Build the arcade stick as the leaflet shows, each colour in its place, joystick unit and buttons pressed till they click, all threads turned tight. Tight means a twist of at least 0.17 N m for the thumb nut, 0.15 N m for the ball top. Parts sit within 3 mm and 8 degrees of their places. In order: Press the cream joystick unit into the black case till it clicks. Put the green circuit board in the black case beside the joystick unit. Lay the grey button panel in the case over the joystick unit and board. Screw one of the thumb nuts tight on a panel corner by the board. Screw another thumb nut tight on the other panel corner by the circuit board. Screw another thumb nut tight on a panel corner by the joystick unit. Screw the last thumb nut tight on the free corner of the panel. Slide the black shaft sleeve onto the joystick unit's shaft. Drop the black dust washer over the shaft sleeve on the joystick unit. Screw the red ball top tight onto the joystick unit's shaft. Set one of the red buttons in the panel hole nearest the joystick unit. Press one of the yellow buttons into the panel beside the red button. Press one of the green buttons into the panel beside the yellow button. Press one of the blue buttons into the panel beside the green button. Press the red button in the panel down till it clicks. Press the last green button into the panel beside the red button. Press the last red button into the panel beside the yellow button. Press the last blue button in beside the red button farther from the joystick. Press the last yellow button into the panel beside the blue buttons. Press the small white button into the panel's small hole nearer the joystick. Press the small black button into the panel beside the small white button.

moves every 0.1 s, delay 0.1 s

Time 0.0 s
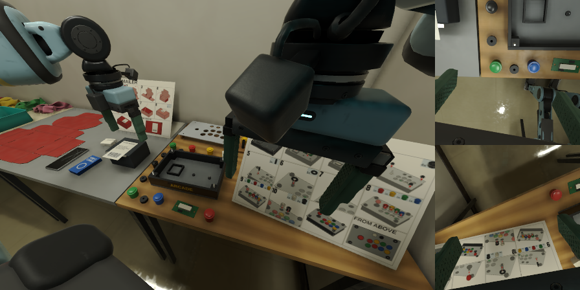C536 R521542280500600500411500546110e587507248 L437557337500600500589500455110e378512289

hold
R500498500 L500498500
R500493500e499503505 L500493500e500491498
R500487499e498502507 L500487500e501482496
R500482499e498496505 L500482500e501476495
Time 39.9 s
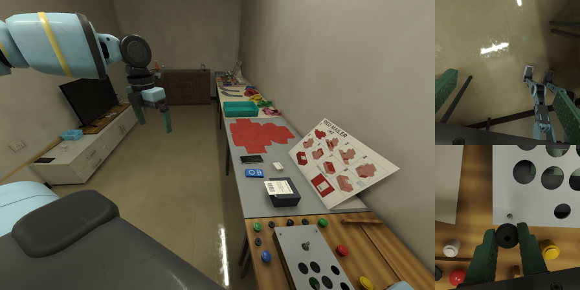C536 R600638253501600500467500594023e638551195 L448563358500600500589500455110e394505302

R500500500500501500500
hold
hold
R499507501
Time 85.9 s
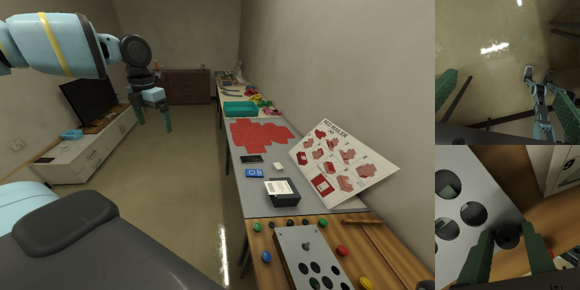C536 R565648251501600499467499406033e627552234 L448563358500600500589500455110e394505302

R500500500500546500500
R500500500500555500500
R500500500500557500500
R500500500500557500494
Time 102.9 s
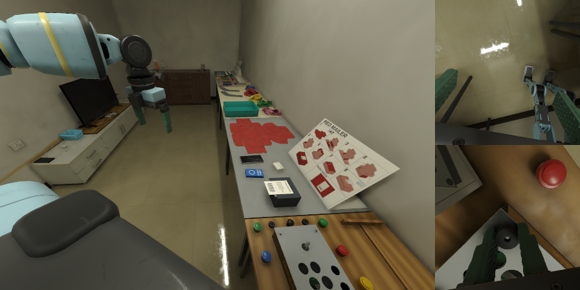C536 R565649251500600499412501547024e631568222 L448563358500600500589500455110e394505302

R500500500500444500500
R500500500500442500500
R500500500500443500500e496481514
R500500500500443501500
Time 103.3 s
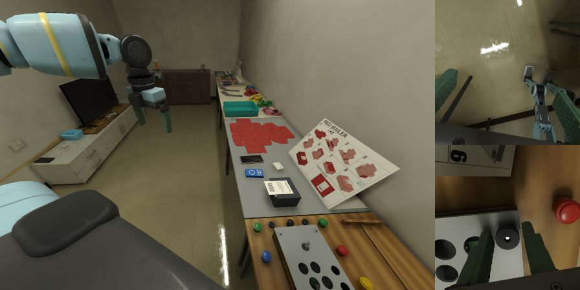C536 R565649251501600499405501470033e630562227 L448563358500600500589500455110e394505302

R500500500500442500500
R500500499500446500500
R500499500500467500500e495487512
R500500500500492500486
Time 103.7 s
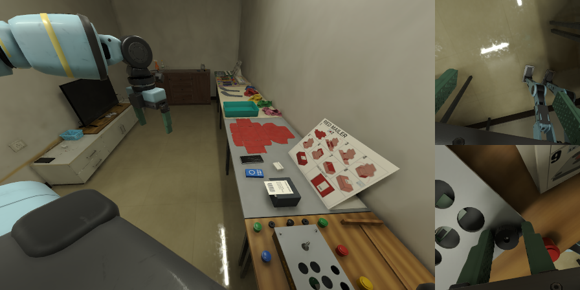C536 R565649252501600500460500408033e628554233 L448563358500600500589501455110e394505302

R500500500499516500500
R500499500500534500500
R500499500500541500500
R500499500500542500492
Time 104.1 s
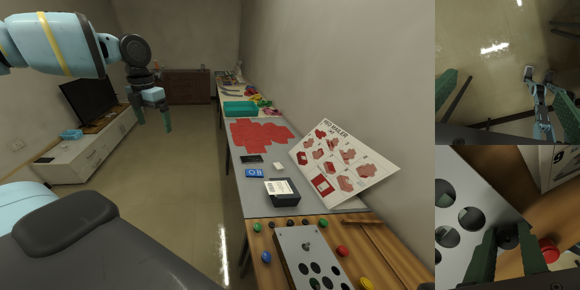C536 R565648251501600500446500416025e628555232 L448563358500600500589500455110e394505302

R500500500500542500500
R499500500500539500500
R500500500500525500500
R500500500500510500500
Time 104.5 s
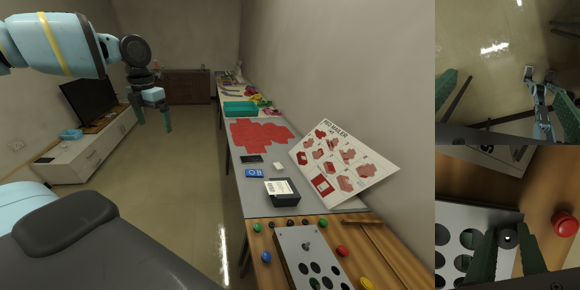C536 R565648251501600500408500462024e630561227 L448563358500600500589500455110e394505302

hold
hold
R500500500500511500500e500500499
R500500500500522500500
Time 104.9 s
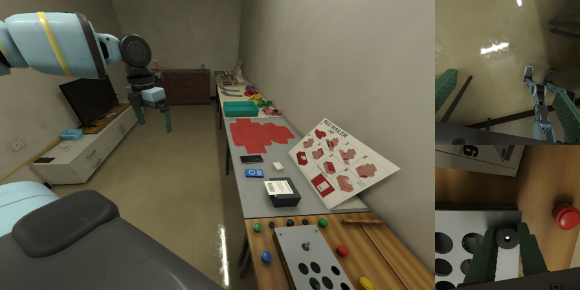C536 R565648251501600500405500469023e630562227 L448563358500600500589500455110e394505302

R500500500500526500500
R500500500500525500500
R500500500500516500500
R500500500500505500504
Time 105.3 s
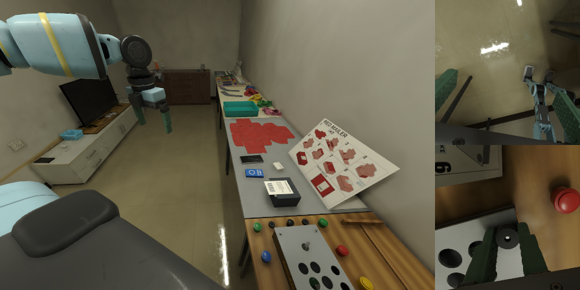C536 R565649251501600500400501503024e630564225 L448563358500600500589500455110e394505302

hold
R500500500500500500500
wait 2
R500500500500512500500
R500500500500521500500
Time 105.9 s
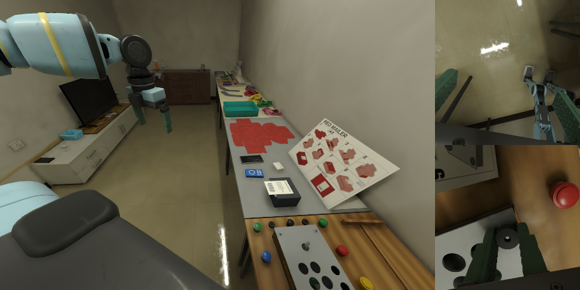C536 R565649251501600500401501510023e630565225 L448563358500600500589500455110e394505302

R500500500500515500500
R500500500500506500504
hold
hold
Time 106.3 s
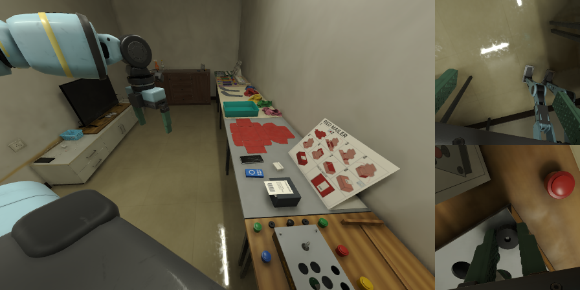C536 R565649251501600499404501527022e631566223 L448563358500600500589500455110e394505302

hold
hold
R500500500500501500511
hold
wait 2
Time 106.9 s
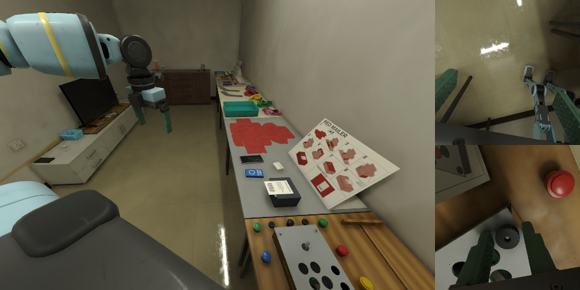C536 R565649251501600499404501528033e631567223 L448563358500600500589500455110e394505302

R500495500
R500487500
R502479504
R505475510500498500503e503480501
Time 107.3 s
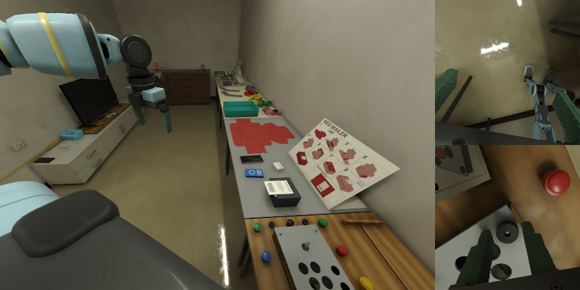C536 R565645252500600499404501528033e631565223 L448563358500600500589500455110e394505302

R510478523500497500500e501479504
R517486540500498500500e499483508
R522493551500498500500e496488512
R524496555500498500500e494492515
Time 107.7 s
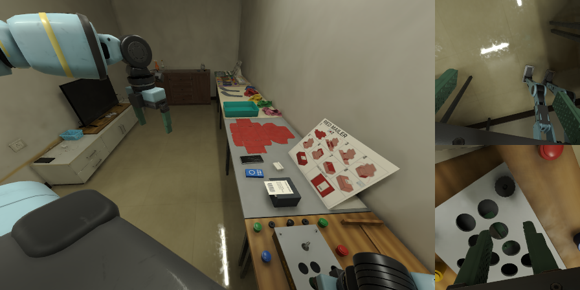C536 R571637265501600500403501525036e632557225 L448563358500600500589501455110e394505302

R524497555500498500503e492495518
R524500554e491498520
R523501555501499500500e489500522
R524502555501498500500
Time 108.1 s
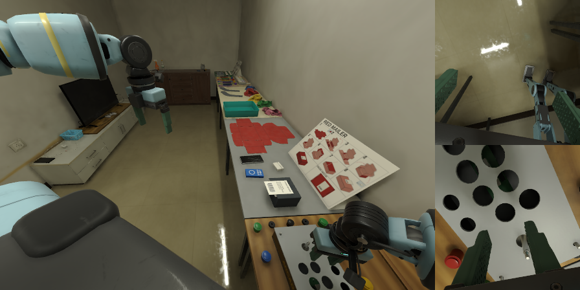C536 R582636289500600499403500523039e628555233 L448563358500600500589501455110e394505302

R524506554501498500503
R523511553501498500500
R520518547501498500500
R517525538501497499500
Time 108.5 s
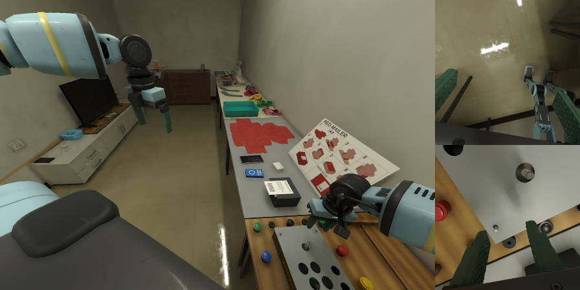C536 R592639312499600500402500519042e620558244 L448563358500600500589501455110e394505302

R511527526501497499503
R506524513
R502516504
R501507500
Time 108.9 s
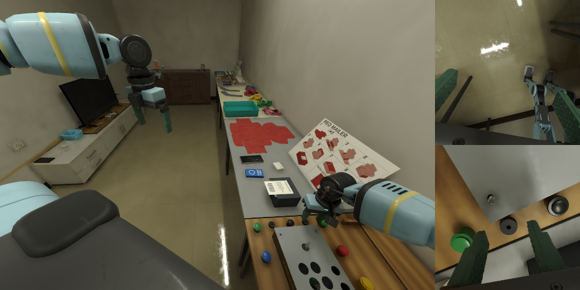C536 R596649322500600500401500516045e612566252 L448563358500600500589501455110e394505302

hold
hold
hold
R500507504500499500496
R501514507500499500490
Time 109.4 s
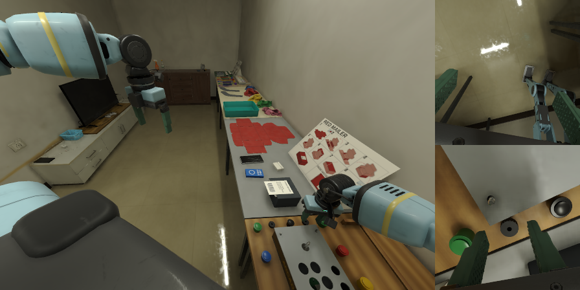C536 R597650322500600500401500516045e611567252 L448563358500600500589500455110e394505302

R501520507
R501522507
R500520503
R500514501
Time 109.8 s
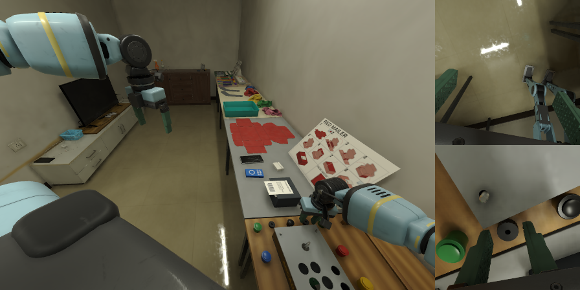C536 R597659325500600500401500515035e606572255 L448563358500600500589500455110e394505302

R501507500500500500500
hold
hold
R500500500500500500484
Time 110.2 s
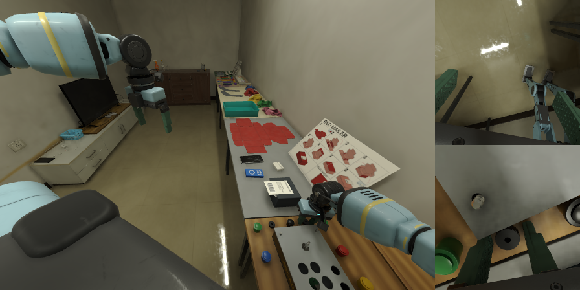C536 R597662325500600500401500515035e604575256 L448563358500600500589500455110e394505302

hold
hold
hold
hold
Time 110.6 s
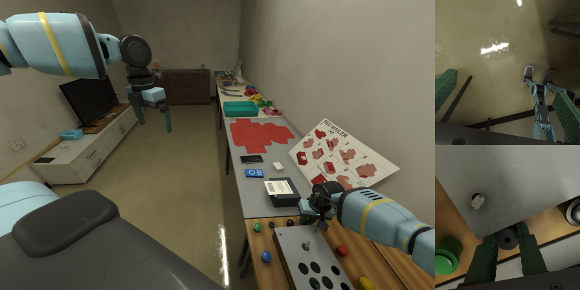C536 R597662325500600500401500515023e604575256 L448563358500600500589500455110e394505302

R500500500500500500496
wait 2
R500490500
R500478500500498500500
R500466500500496500500
R500459497500494500500
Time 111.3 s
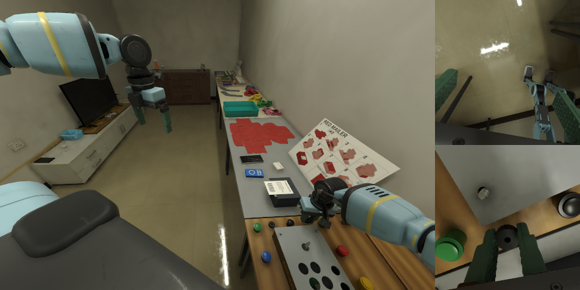C536 R597656325500600500401500513023e606572255 L448563358500600500589500455110e394505302

R500455489500491500500e520469489
R499458479499490500500
R499470469499491500500
R498486465499492500500
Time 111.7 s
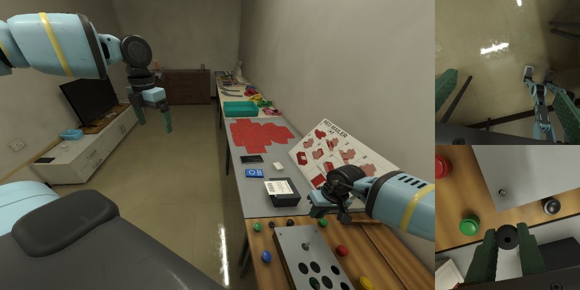C536 R597639321501600500400501502023e615560250 L448563358500600500589500455110e394505302

R499502477499494500500
R500513493
R499512500
R500504501
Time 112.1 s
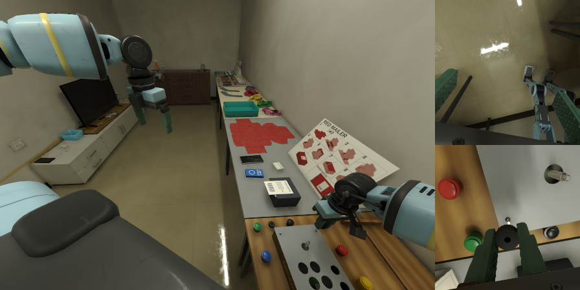C536 R596638311501600499400501493023e621558244 L448563358500600500589500455110e394505303

R500500500
hold
R500501500
R499507500
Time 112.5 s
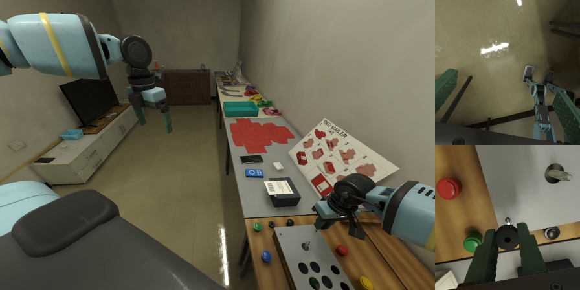C536 R596639311501600499400501493023e621558244 L448563358500600500589500455110e394505302

R499512499
R499514498501500500500
R500511499
R500508500
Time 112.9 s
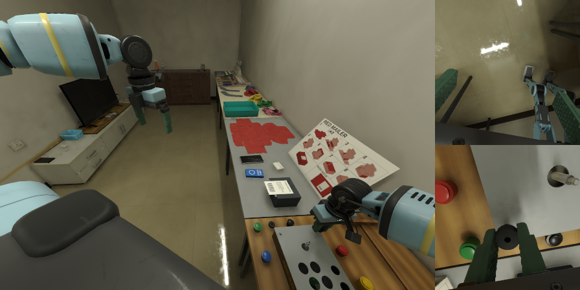C536 R596644310501600500400501493023e620561244 L448563358500600500589500455110e394505302

R500505501
R500503502
R500502502
R500502500
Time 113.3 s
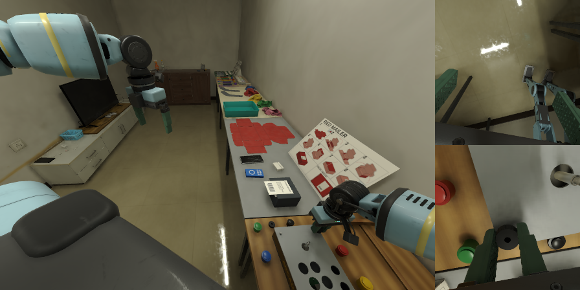C536 R596646311501600500400501493023e620562244 L448563358500600500589500455110e394505302

R500503499
hold
hold
R500500500
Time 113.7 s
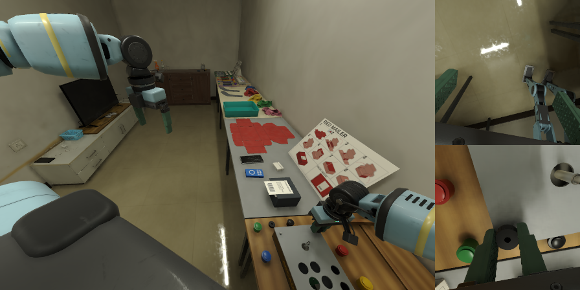C536 R596647311501600501400501493022e620562244 L448563358500600500589500455110e394505302

R500498501
R500499501
R500501500
R500503499
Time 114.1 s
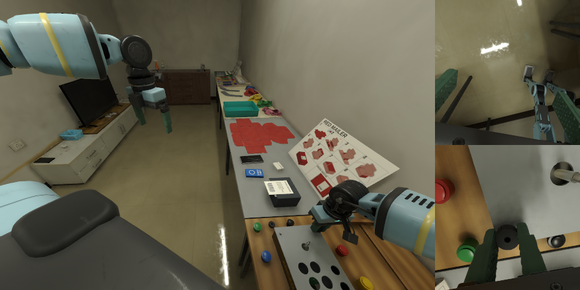C536 R596646311501600500400501493022e619562245 L448563358500600500589500455110e394505302

hold
R501501500
R501500501
hold
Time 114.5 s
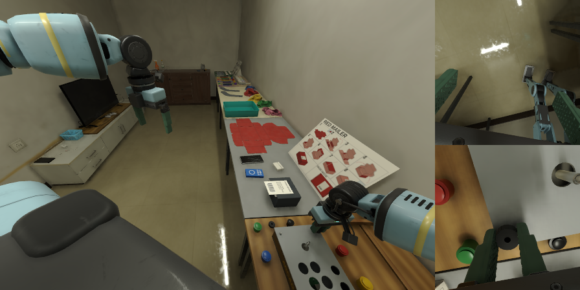C536 R596647311501600500400501493022e619563244 L448563358500600500589500455110e394505302

R499500501
hold
R499500500
hold
R499500499
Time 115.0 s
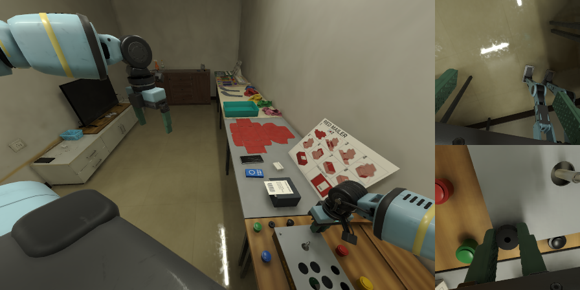C536 R596647311501600500400501494022e619563245 L448563358500600500589500455110e394505302

hold
R500500499
hold
R501500499
R501501500
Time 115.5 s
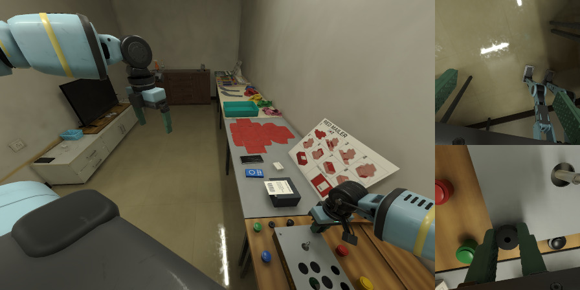C536 R596647311501600500400501493022e619563244 L448563358500600500589500455110e394505302

R500502500
R499502500
hold
hold
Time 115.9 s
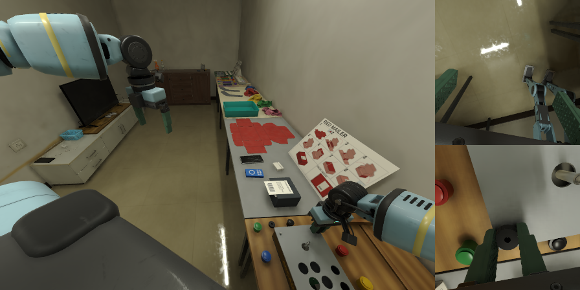C536 R596648311501600500400501493022e619563245 L448563358500600500589500455110e394505302

R500503500500524501500
R500505500499548501500
R499504500499556500500e499501502
R499502500499556500500e500500502
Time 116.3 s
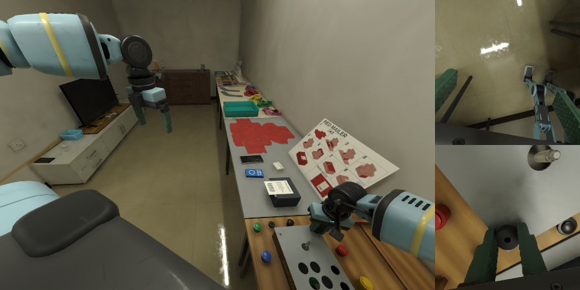C536 R596648311500600500408500539022e619564245 L448563358500600500589500455110e394505302

R499502500499556500500
R499502500500556500500
R499502500500557500500
R499502500500557500500
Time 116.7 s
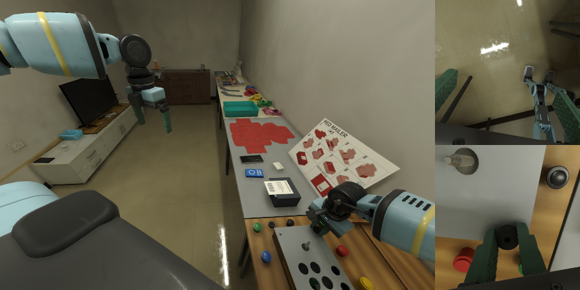C536 R596648311500600500469500595022e619564244 L448563358500600500589500455110e394505302

R500502500500557500500
R500502500500557501500e499501500
R500502500500556500500
R500502501499556500500
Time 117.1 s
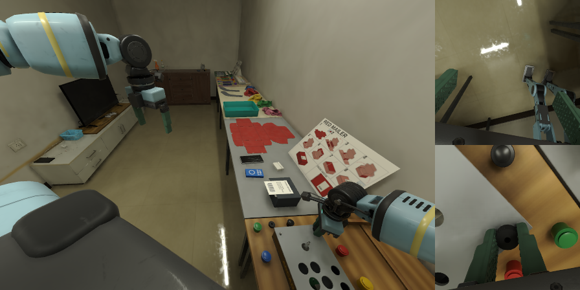C536 R596648311500600500553500585022e619565244 L448563358500600500589500455110e394505302

R500502501500557501500
R500502500500557500500
R500502500500557500500
R500502500500557500500e500501500
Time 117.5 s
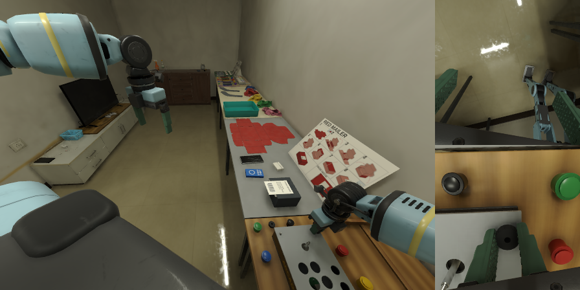C536 R596648311500600500599500515022e619566244 L448563358500600500589500455110e394505302

R500502500499556500500
R500502500499556500500
R500502500500557500500
R500502500500557500500
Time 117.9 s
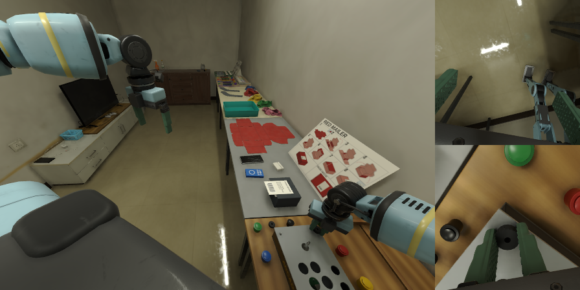C536 R596648311501600499582499443022e619567244 L448563358500600500589500455110e394505302

R500502500500557501500
R500502500500557501500e500502499
R500502500500556500500
R500502500500556500500
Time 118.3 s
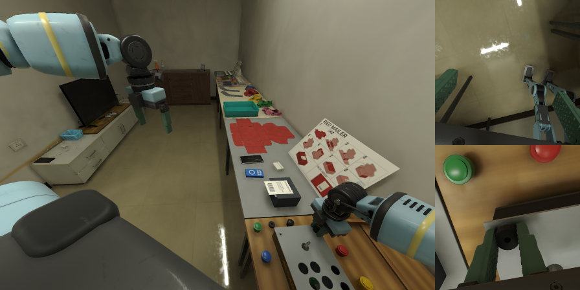C536 R596649311500600500510500400022e619568243 L448563358500600500589500455110e394505302

R500502500500557501500
R500502500500553501500
R500502500500532500500
R500502500499511500500
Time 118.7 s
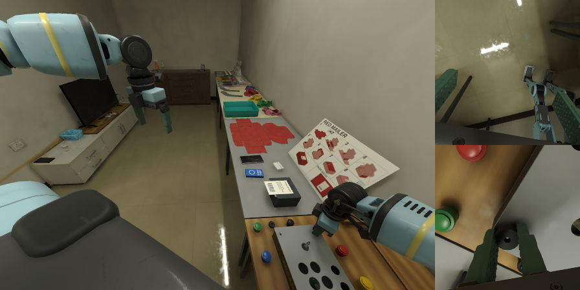C536 R596649311500600500433500426022e619570242 L448563358500600500589500455110e394505302

hold
R500502500500500500500
hold
hold
R500500500500476500510
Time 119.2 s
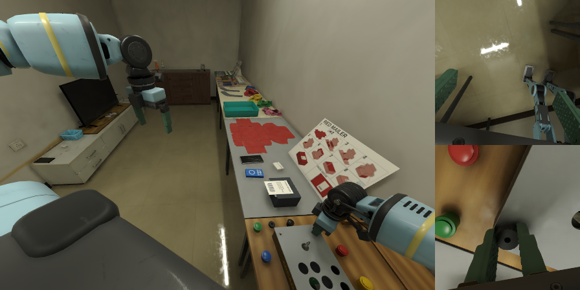C536 R596649311500600500425500434022e619570242 L448563358500600500589500455110e394505302

R500499500500452500500e501494502
R500498500500444500500
R500499500500445500500
R500500500500445500500
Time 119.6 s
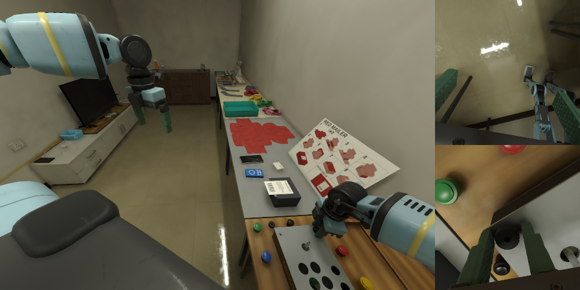C536 R596648311500600499483499401032e619569243 L448563358500600500589500455110e394505302

R500500501501445500500
R500500501501445500500
R500500500500444500500e500494502
R500500500500445500500
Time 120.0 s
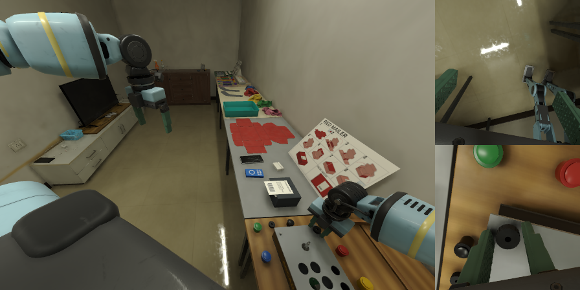C536 R596648311500600500562500422032e619568243 L448563358500600500589500455110e394505302

R500500500500445500500
R500500499500445500500
R500500500500445500500
R500500500501444500500
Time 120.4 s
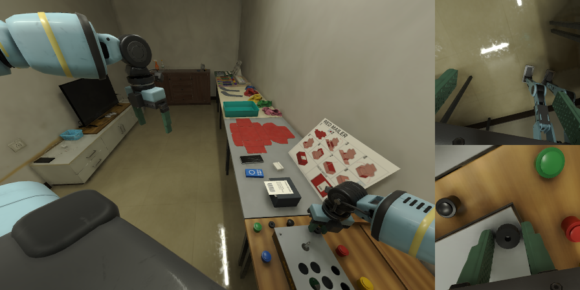C536 R596648311500600499600500494032e619566244 L448563358500600500589500455110e394505302

R500500500501444500500
R501501500500445500500e499495502
R500501500500445500500
R500500500500445500500
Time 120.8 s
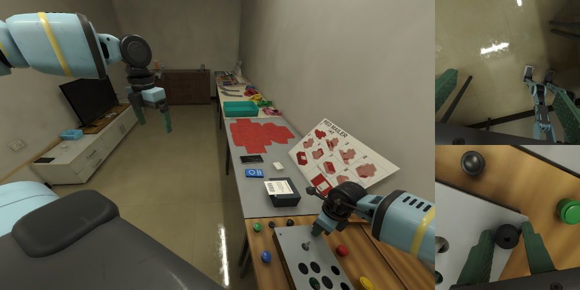C536 R596648311500600500571500571032e619565244 L448563358500600500589500455110e394505302

R500500499500445500500
R500500500500444500500
R500500500500444500500
R500500500500445500500
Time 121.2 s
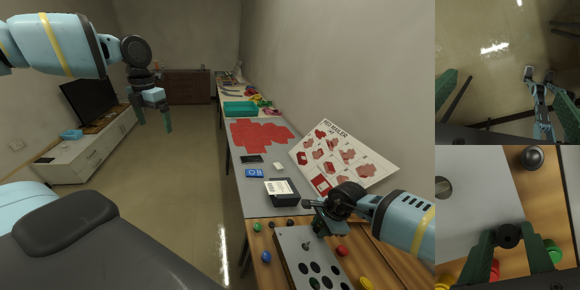C536 R596648311500600499494501600032e619565244 L448563358500600500589500455110e394505302

R500500500501445500500
R500500500501445500500e500496502
R500500500500448500500
R500500501500468500500
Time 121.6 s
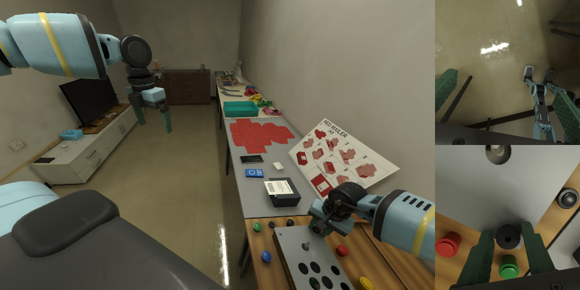C536 R596648311500600500422500562032e619564244 L448563358500600500589500455110e394505302

R499501500500493500487
R499500500500522500500
R500500500499544500500
R500500501499554500500
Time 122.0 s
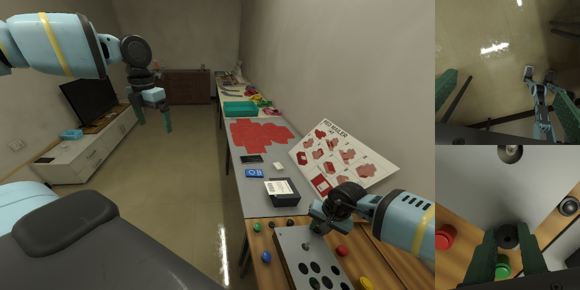C536 R596648311500600500426500567024e619564245 L448563358500600500589500455110e394505302

R500500501500555500500
R500500501500555500494
R500500501500556500500e500499500
R500500501500556500500
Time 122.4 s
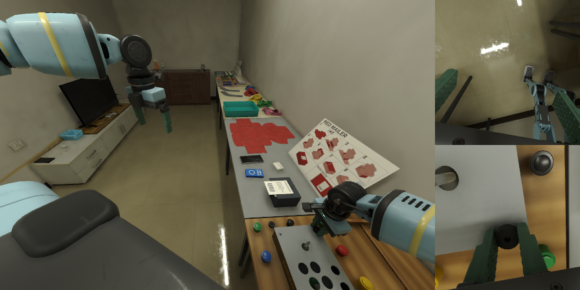C536 R596648311500600499489501599023e619565244 L448563358500600500589500455110e394505302

R499500501500555500500
R500500501500555500500
R500500501500555500500
R500500501500556500500
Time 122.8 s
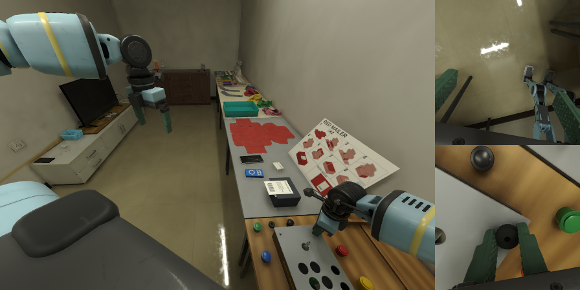C536 R596648311500600500575500566023e619565244 L448563358500600500589500455110e394505302

R500500501500556500500e500500500
R500500501500555500500
R499500501500555501500
R500500501500556501500
